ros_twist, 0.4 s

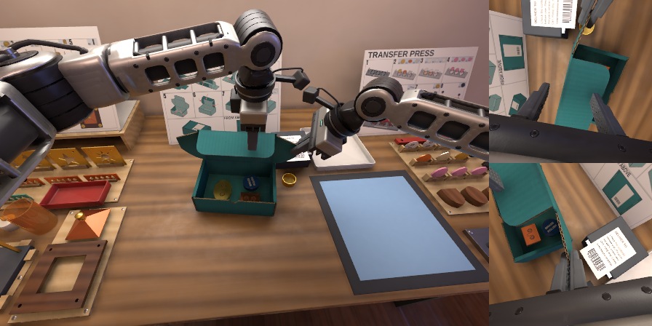R 494 -110 981, 27 47 -84, 96 -21 19, 2. L 485 3 1037, 21 0 -98, -98 1 -21, 64. Base. Head 3 48. Camera 118 4 1337, 67 4 -74, 5 -100 0

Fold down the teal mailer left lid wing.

right_twist: {linear: {x: 0.000, y: 0.000, z: 0.000}, angular: {x: 0.00, y: 0.00, z: 0.00}}
right_gripper: {position: 0.000}
left_twist: {linear: {x: -0.006, y: 0.191, z: 0.048}, angular: {x: -0.41, y: 0.00, z: -0.08}}
left_gripper: {position: 0.058}
cmd_vel: {linear: {x: 0.000, y: 0.000}, angular: {z: 0.000}}
head: {pan: 0.00, tilt: 0.00}
